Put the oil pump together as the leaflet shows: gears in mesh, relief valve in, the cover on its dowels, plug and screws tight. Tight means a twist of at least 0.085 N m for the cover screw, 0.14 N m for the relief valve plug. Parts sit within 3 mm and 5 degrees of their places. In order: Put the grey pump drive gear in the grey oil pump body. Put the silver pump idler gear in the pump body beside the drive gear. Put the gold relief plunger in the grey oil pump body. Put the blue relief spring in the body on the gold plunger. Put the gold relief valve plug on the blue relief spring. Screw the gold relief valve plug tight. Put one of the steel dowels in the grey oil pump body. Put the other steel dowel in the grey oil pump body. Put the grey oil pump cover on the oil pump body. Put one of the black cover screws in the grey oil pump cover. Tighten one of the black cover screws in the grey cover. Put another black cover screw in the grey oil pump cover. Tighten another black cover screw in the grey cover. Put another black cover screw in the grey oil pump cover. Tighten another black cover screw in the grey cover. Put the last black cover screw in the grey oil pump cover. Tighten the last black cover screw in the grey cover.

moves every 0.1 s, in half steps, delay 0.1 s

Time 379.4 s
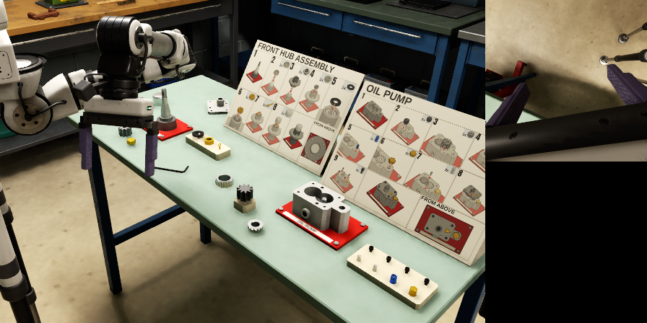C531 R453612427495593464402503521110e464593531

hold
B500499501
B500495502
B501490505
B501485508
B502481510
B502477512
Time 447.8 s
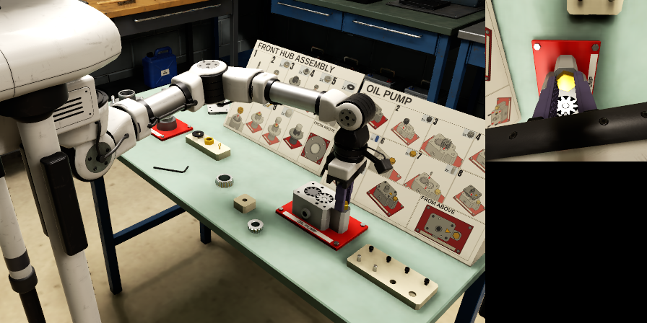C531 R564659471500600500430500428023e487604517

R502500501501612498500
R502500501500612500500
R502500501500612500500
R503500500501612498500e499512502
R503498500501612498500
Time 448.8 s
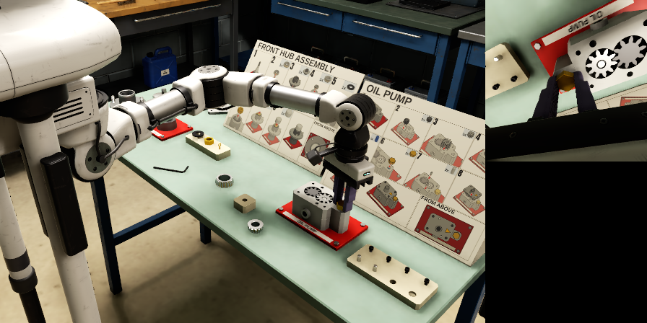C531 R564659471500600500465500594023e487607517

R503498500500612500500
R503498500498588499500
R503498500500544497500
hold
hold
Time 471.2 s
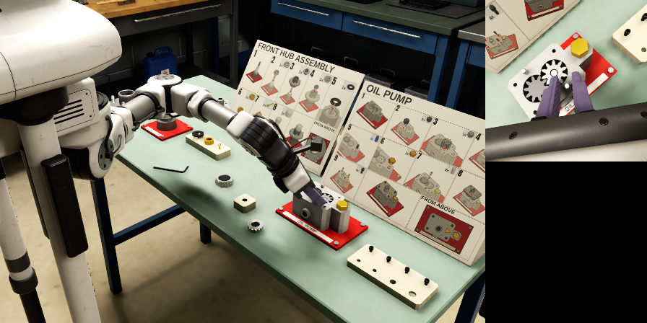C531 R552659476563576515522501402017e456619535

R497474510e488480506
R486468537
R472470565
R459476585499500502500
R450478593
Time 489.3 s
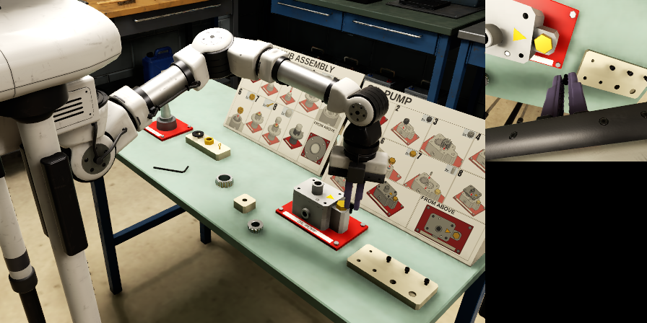C531 R564648460501600501598499482008e489583510

R451484543499446502500e453500544
R451488546500446500500e449498542
R449494549502446501500
R448498550500446503500
R447504555499446502500
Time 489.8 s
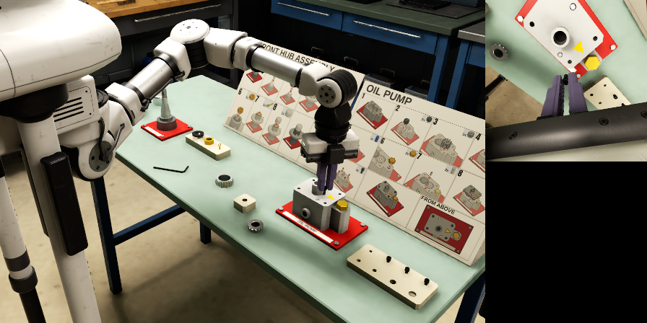C531 R550646472500600501595499531008e474580520

R447510560500446500500e435502538
R457518561500454500500e442526541
R471526553500464500500e458526531
R487524536499478502500e476516517
R497518520502488501500
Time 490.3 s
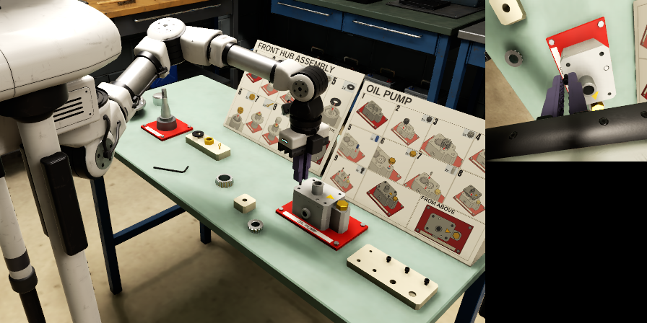C531 R541650485501600500578500562008e462583527

R503510510
hold
hold
hold
R500504500498496499500
R501508498498492499500
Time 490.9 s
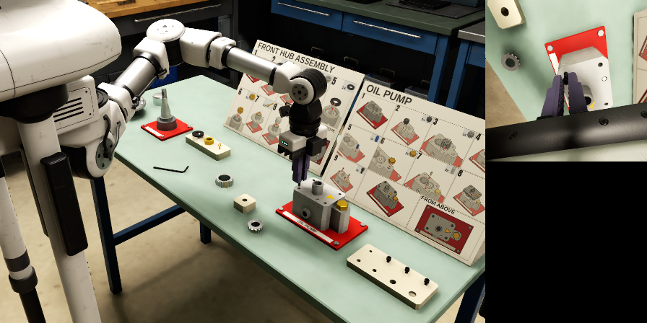C531 R541652487500600500576499566008e461584528

R500510500498492499500
R500510500
R500508500
R500506500
R500506500
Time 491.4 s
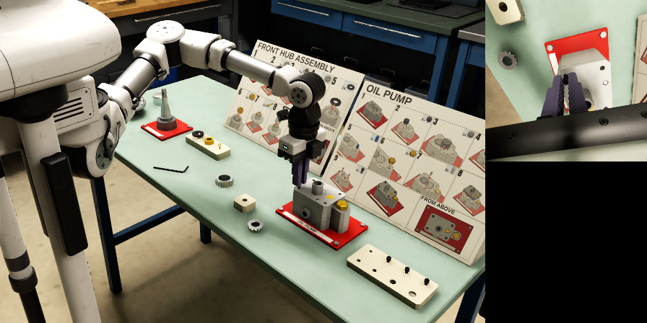C531 R541654487501600500573499568008e461585528

hold
R500502500
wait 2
R500504500
R500510500
R500510500
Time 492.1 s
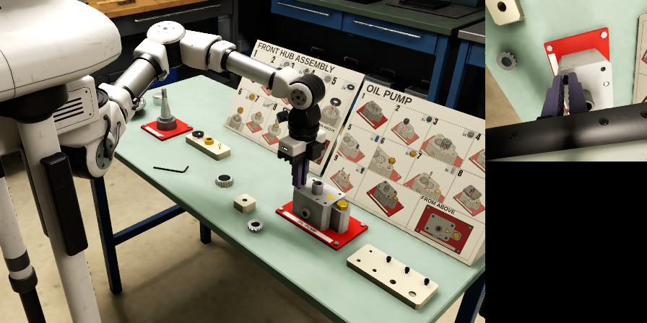C531 R541655487501600500573499568008e461585528

R500508500
hold
R502506501500508500500
R502506501500546500500
R502506501500588500500
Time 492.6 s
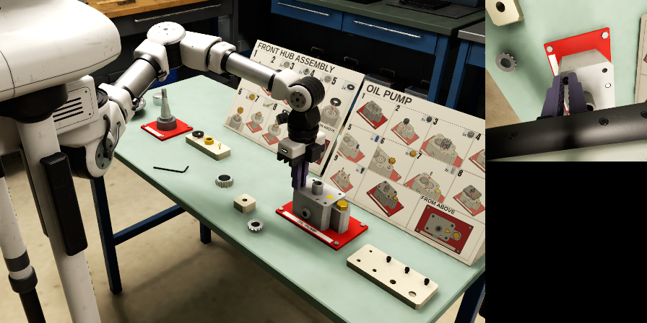C531 R541656487501600500575499567008e462586529

R502506501500610500500
R502506501500614500500
R502506501500616500500
R502504501500616500500e501532508
R502504501500616500500
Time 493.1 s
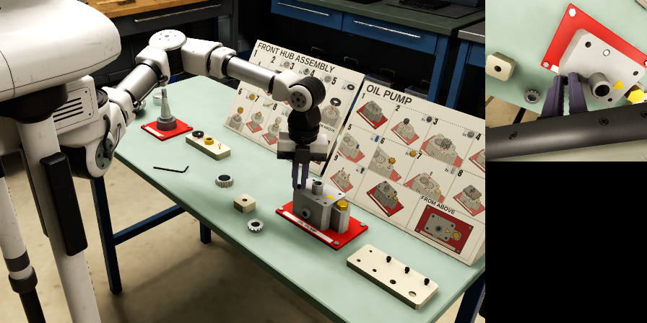C531 R541656487501600500598499482008e462591530

R502504501500616497500
R502504501500616497500
R502504501501614498500
R502504501500614500500
R502504501500616500500
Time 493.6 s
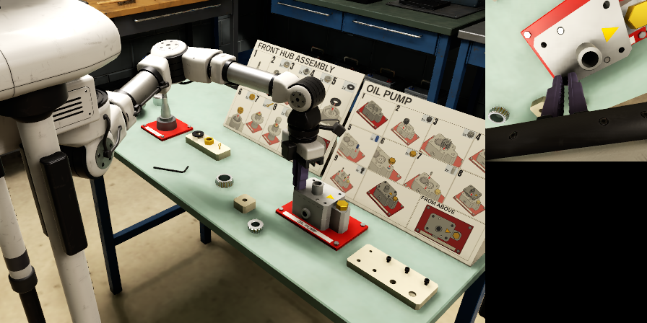C531 R541657487501600500526499403008e462598531

R502504501501616498500
R502504501501616498500
R502504501501616498500e500522503
R502504501500616500500
R502504501500616500500
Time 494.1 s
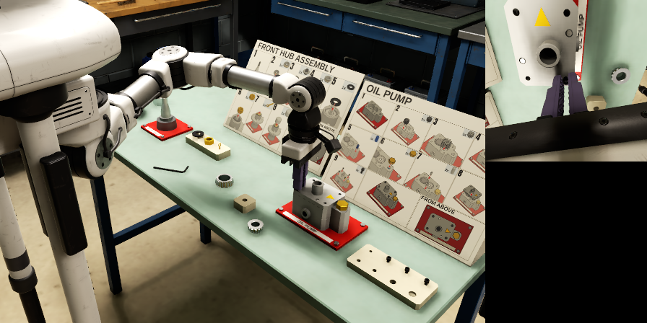C531 R541657486501600500430500429008e463602532

R502504501501616498500
R502504501501614498500
R502504501501614498500
R502504501501616498500
R502502501501616498500
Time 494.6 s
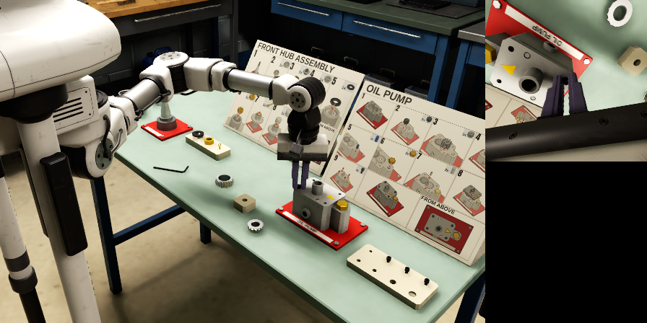C531 R541657486501600500403501523008e463605532

R503502502500616500500
R503502502500616500500e502520501
R503502502501616498500
R503502502501616498500
R503502502500616497500
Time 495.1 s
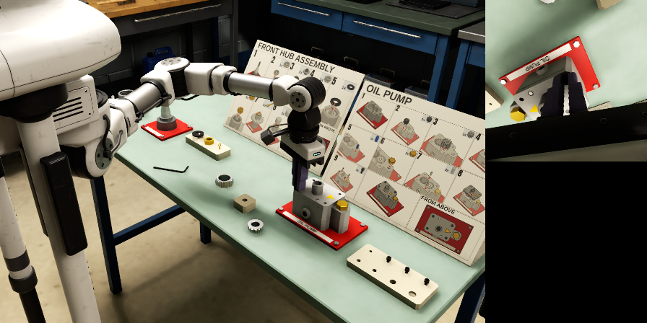C531 R541657486500600500470500595008e463608532

R503502502500608497500
R503502502501568498500
R503502502501528498500
hold
hold
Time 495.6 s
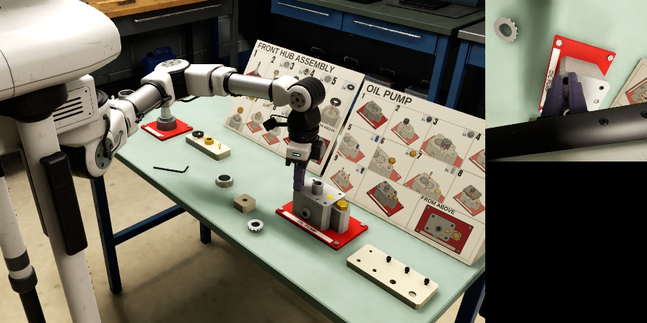C531 R541657487500600499531501595008e463609532

R503502502501500498510
R503502502501500498507
hold
hold
hold
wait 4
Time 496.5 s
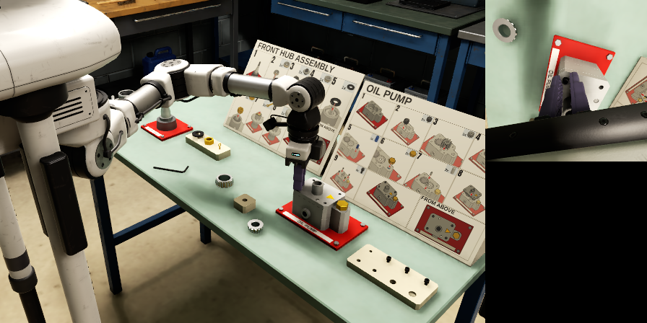C531 R541657487501600500532500595015e463609532

hold
R500500497500492500500
R500500497500454500500
R500500500499412502500
R500500500499390502500
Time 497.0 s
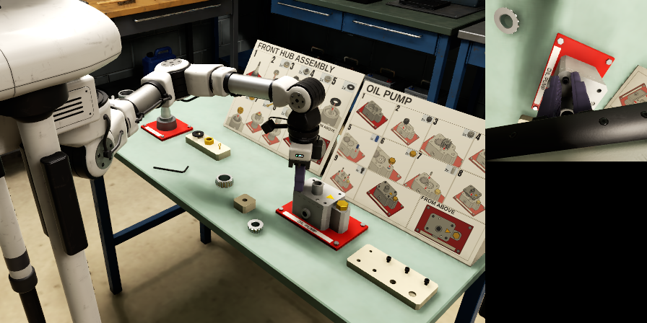C531 R541657487501600500500500600015e463608532

R500500500500386500500e500498500
R500500500500386500500
R500498500500386500500
R500498500499386502500
R500500497497386500500
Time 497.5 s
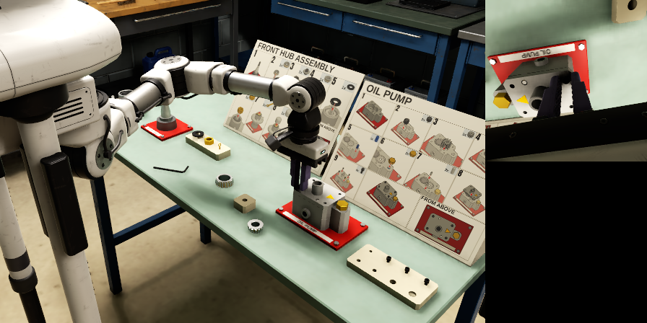C531 R541657487501600500420500560015e463607532

R500500500498386499500
R500500500500384500500
R500500500499384502500
R500500500499386502500
R502500501500386500500e501492498
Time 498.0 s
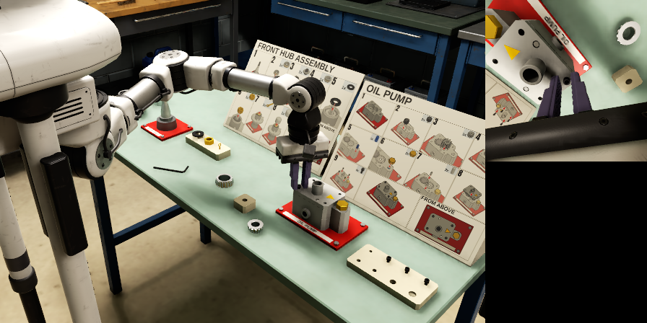C531 R541657486501600499412500453015e463602532

R502498501500386500500
R500498500500386500500
R500500500500386500500
R500500500500386500500
R500500500499386502500
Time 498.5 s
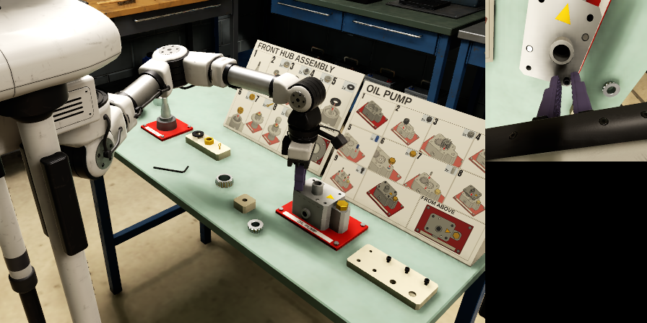C531 R541657487501600500495500400015e463599531

R500500500499386502500
R500500500500386500500
R499500502500384500500
R499500502500384500500e497484498
R500498500500386500500
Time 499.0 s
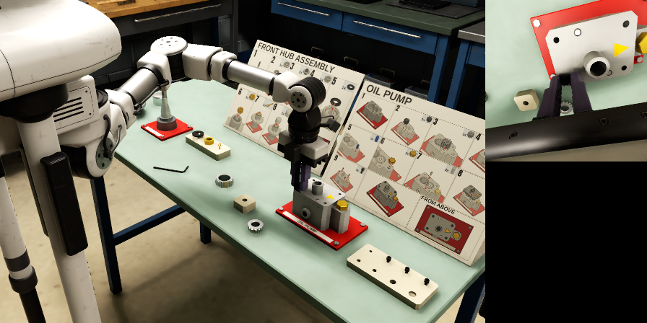C531 R541657487501600500583499445015e462594531

R500498500500386500500
R498500499499386502500
R499500502499386502500
R500500500500386500500e499480494
R500500500500394500500
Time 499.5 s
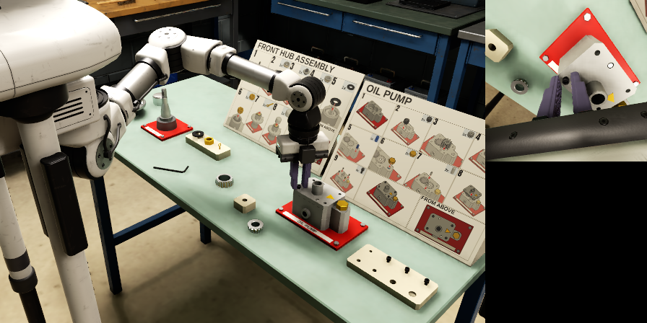C531 R541656487501600500590499543015e462588529

R498500499500432500500
R500498500500472500500
R500500500
R500500500500500500485
hold
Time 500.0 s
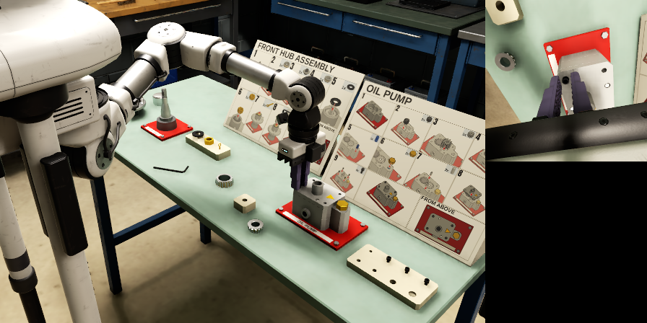C531 R541656487501600500573499568015e462586529

R500500500
hold
R502500501500508500500
R502500501500546500500
R502500501500588500500
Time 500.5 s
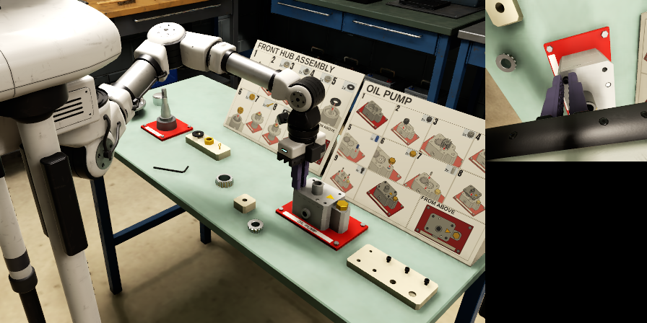C531 R541656487501600500581499558009e462587529

R502500501500610500500
R502500501501614498500
R502500501501614498500
R502500501498614499500
R502500501500614500500e502530507
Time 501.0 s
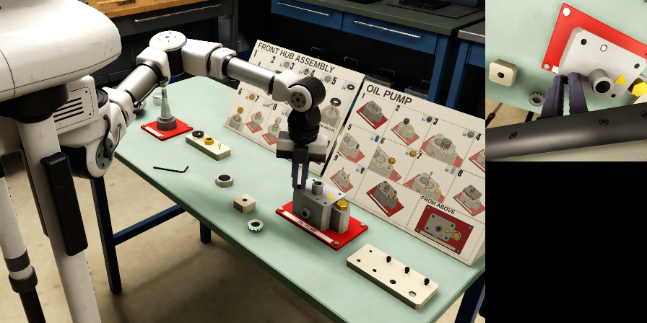C531 R541656487501600500596499472009e462591530

R502500501501614498500
R502500501500614497500
R502500501500616497500
R502500501501616498500
R502500501501614498500
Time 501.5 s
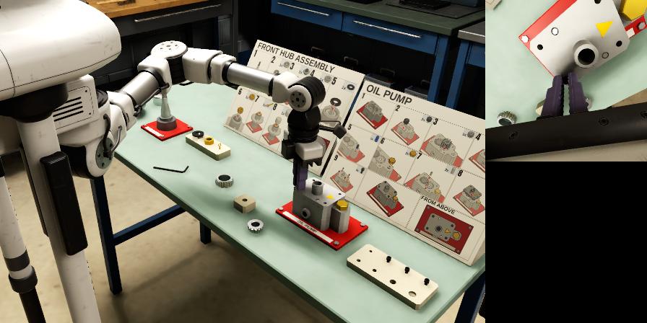C531 R541656487501600500514499401009e462598531

R502500501501614498500
R502500501501614498500
R502500501501614498500
R502500501500614500500e500520503
R502500501501614498500
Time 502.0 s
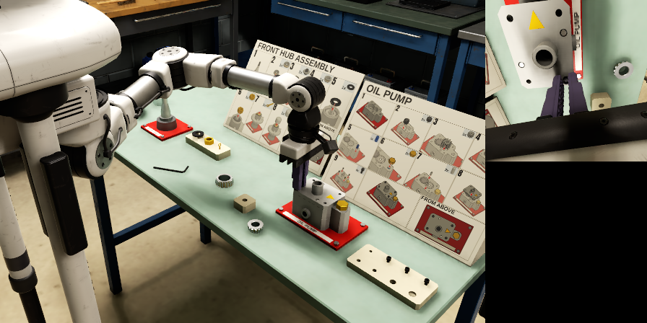C531 R541656486501600500430500429009e463601532

R502500501501614498500
R502500501501614498500
R502500501501614498500
R502500501501614498500
R502500501501616498500
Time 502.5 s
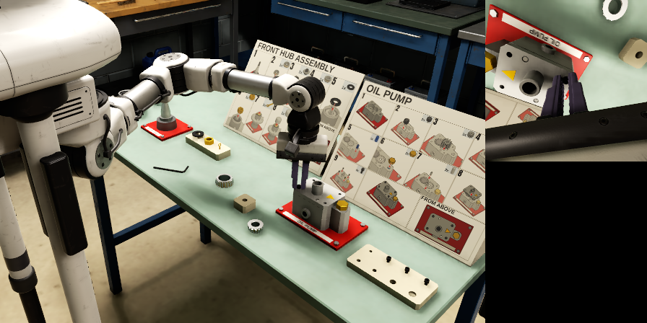C531 R541657486501600499406501533009e463605532

R502500501501616498500e503516500
R502500501501614498500
R502500501501614498500
R502500501501614498500
R502500501501614498500
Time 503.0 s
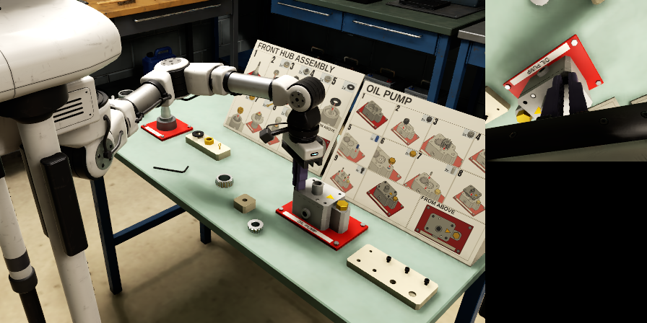C531 R541657487501600499481501598009e463608532

R502500501501606498500
R502500501501570498500
hold
hold
hold
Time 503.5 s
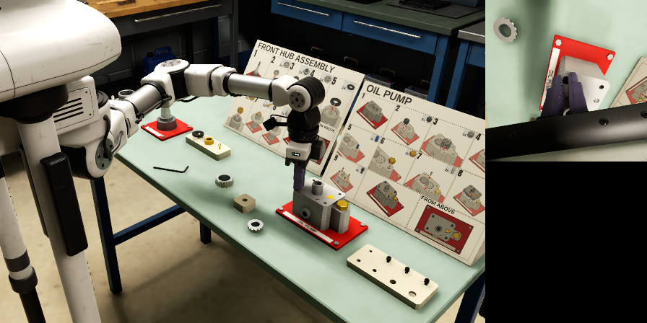C531 R541657487501600499531500595009e463609532

R502500501500500500510
R502500501500500500507
hold
hold
R501500498500474500500
R501500498500430500500
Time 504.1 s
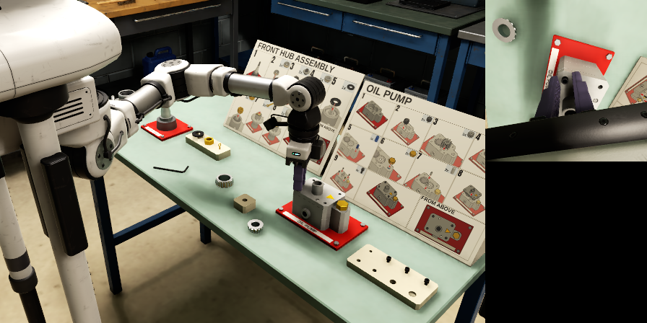C531 R541657487501600499530500595016e463609532

R500500500500398500500e500500500
R498500499500388500500
R498500499500386500500
R500500500499386502500
R500500500499386502500
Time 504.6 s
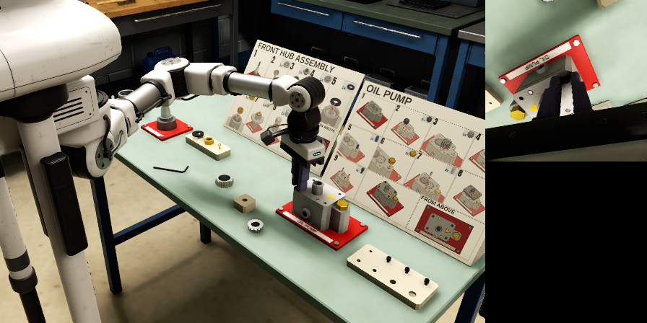C531 R541657487501600500442501582016e463608532

R500500500500386500500
R501500498500386500500
R501500498498384499500
R500500500498384499500
R499500502499386502500e501494498
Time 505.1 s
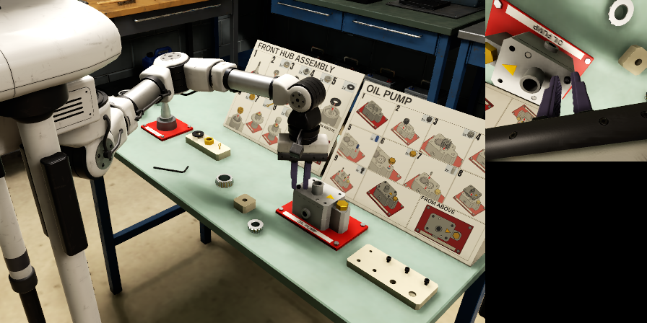C531 R541657487501600500402501482016e463604532

R500500500499386502500
R501502498500386500500
R500500500500386500500
R500500500500386500500
R502500501500386500500
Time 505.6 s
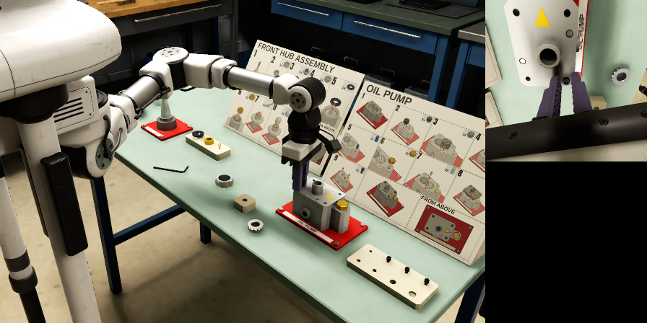C531 R541657487501600500465500406016e463600532

R500500500499386502500
R499500502497386500500e498490499
R499500502500386500500
R500500500500386500500
R500500500500386500500
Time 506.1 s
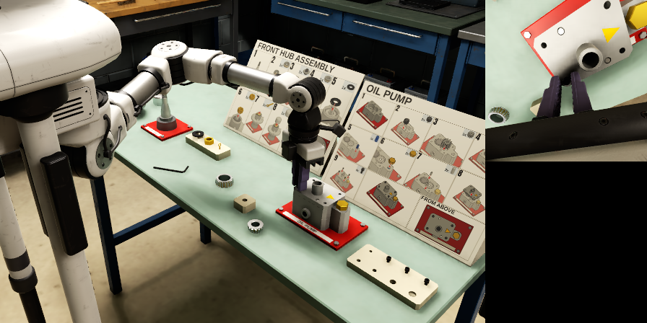C531 R541657487501600500553499415016e462597531

R500500500500384500500
R500500500500384500500
R500500500499386502500e497484498
R499500502499386502500
R499500502500386500500
